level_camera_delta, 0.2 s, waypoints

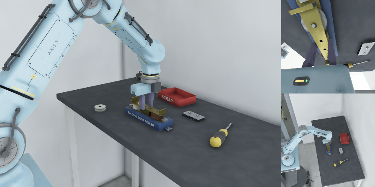R 37 354 886, 0 100 0, 78 0 63, 30. Base. Camera 412, 0 33 94, 100 -1 0

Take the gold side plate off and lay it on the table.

R500485499500500500494 B500500500
